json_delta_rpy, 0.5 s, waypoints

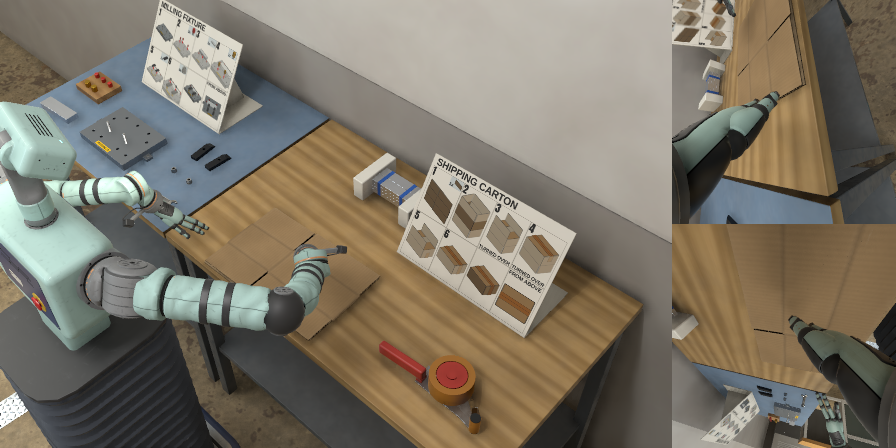R 524 -197 172, 64 77 5, -14 19 -97, 25, tips 46 87 63, 22 120 81, 3 129 86. L 358 168 60, 10 30 -95, -63 76 17, 25, tips 46 -87 63, 22 -120 81, 3 -129 86. Base. Camera -325 -1251 1643, 46 51 -73, 70 -71 -5

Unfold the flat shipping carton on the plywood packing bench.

{"right": {"position": {"x": -57.8, "y": -66.4, "z": -45.7}, "rotation": {"roll": -21.8, "pitch": 1.5, "yaw": 26.0}, "thumb": {"thumb_x": 0.0, "thumb_y": 0.0, "thumb_z": 0.1}, "index": {"index_x": -0.3, "index_y": -0.6, "index_z": 0.7}}, "left": {"position": {"x": -0.4, "y": -1.3, "z": -13.9}, "rotation": {"roll": 3.3, "pitch": 1.4, "yaw": -7.7}, "grip": 0.30, "thumb": {"thumb_x": -0.2, "thumb_y": 0.5, "thumb_z": 0.0}, "index": {"index_x": -0.3, "index_y": 0.6, "index_z": 0.7}, "middle": {"middle_x": 0.0, "middle_y": 0.0, "middle_z": 0.1}}}
